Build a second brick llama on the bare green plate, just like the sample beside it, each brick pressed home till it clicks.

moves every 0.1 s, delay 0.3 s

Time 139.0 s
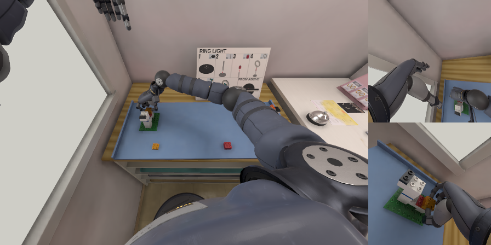C553 R451628367500600500400500504019t517522606i520569608m506545563r490543556l478542551e548579338 L450529375500600500555500417096t515512623i521394624m504394625r487393622l472396602e431515288 E476553

R513474500500501500500t500499499m500499509r500499505l501498506
R526473501500502500500m500500506l501500503
R541481503500503500500i499500500m500501504r500500502l500500503e541489500
R550490504500504500500r500500502l500500502
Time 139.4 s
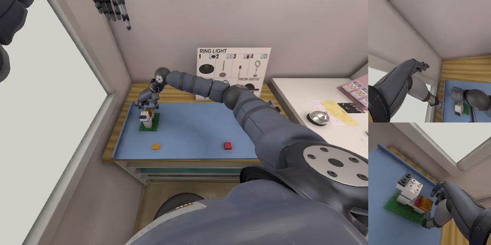C553 R453622367500600500400500504026t516518607i517576608m506543569r490541561l478540555e551576338 L451529375500600500555500417096t515512623i521394624m504394625r487393622l472396602e432515288 E476553

R554498504499505500500m500500502
R554502504499505500500r500500502
R553504504500504500500l500500501
R553505504500504500500
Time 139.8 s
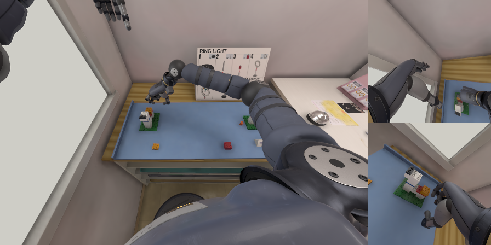C553 R472616369500600501401500510027t516518606i516576608m506544574r490541563l478540558e569573337 L450529375500600500555500417096t515512623i521394624m504394625r487393622l472396602e431515288 E476553

R554506503499504499500r500499501
R554505504499504499500l501499501
R553505504500504500500r500499501e537489479
R553505504500505500500e536487477
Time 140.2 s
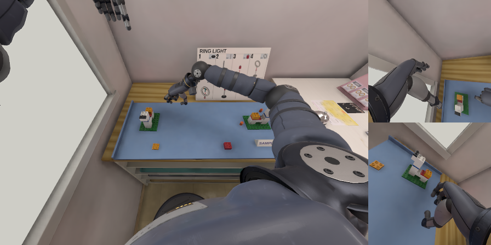C553 R496618370500600501401500517026t516518606i516576608m506543574r490541565l478540559e589572329 L450529375500600500555500417096t515512623i521394624m504394625r487393622l472396602e431515288 E476553

R553505503500505500500e533487476
R553505504500504500500
R554505504500504500500
R554506504499504500500
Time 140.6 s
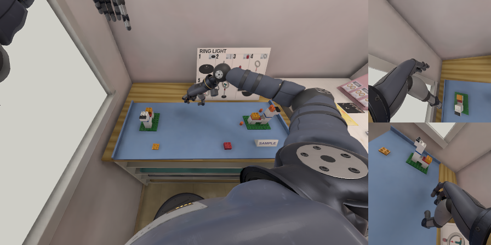C553 R518621372500600501403500524026t516518606i516576608m506543574r490540566l479539560e604568319 L451529375500600500555500417096t515512623i521394624m504394625r487393622l472396602e431515288 E476553

R553505504499505500500
R553505504500505499500
R553505504500504499500
R554505504500504500500
